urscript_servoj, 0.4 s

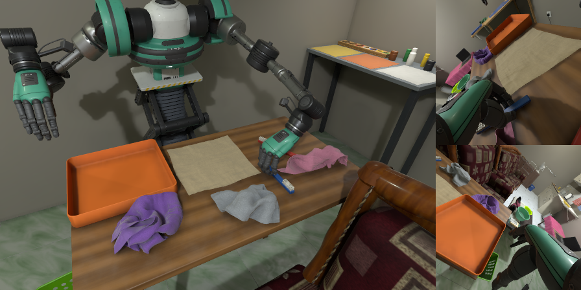R joints -9 52 48 126 66 -91 6, 399 -443 191, 0 0 -100, 100 0 0, 96, tips 15 -12 123, 21 106 124, 4 106 125, -13 107 122, -28 104 102. L joints 80 14 -64 30 100 -78 -86, 637 111 15, -1 0 -100, 5 100 0, 11, tips 15 -32 125, 22 -58 126, 4 -59 125, -13 -59 121, -28 -55 109. Torso joints 199. Base. Camera 1140 -333 541, -73 38 -56, 46 89 1
servoj([-0.1555, 0.9137, 0.8360, 2.2060, 1.1481, -1.5860, 0.1053]) # right
rq_move(0) # right
set_thumb([0.015, -0.012, 0.123]) # right
set_index([0.021, 0.106, 0.124]) # right
set_middle([0.004, 0.106, 0.125]) # right
set_ring([-0.013, 0.107, 0.122]) # right
set_little([-0.028, 0.104, 0.102]) # right
servoj([1.3993, 0.2392, -1.1252, 0.5195, 1.7506, -1.3679, -1.4950]) # left
rq_move(226) # left
set_thumb([0.015, -0.032, 0.125]) # left
set_index([0.022, -0.058, 0.126]) # left
set_middle([0.004, -0.059, 0.125]) # left
set_ring([-0.013, -0.059, 0.121]) # left
set_little([-0.028, -0.055, 0.109]) # left
set_torso([0.199])
set_base([0.000, 0.000, 0.0000])

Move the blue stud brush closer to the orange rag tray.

servoj([1.3986, 0.2700, -1.1207, 0.5852, 1.7466, -1.3685, -1.4541]) # left
rq_move(255) # left
set_thumb([0.017, -0.052, 0.118]) # left
set_index([0.021, -0.048, 0.122]) # left
set_middle([0.004, -0.054, 0.124]) # left
set_ring([-0.012, -0.056, 0.121]) # left
set_base([0.000, 0.000, -0.0001])
